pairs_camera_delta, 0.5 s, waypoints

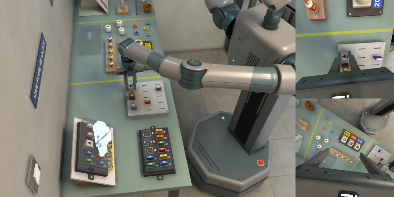R -78 -471 1519, 1 63 77, 46 68 -57, 128. L -86 -59 1520, 1 64 77, 98 -16 12, 27. Camera 1174, -1 -63 -77

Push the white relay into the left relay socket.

R: position x=+0 y=+0 z=+0 rotation rx=+0.0 ry=+0.0 rz=+0.0 | L: position x=+1 y=-15 z=-21 rotation rx=+0.0 ry=-0.1 rz=+0.0 grip=-27
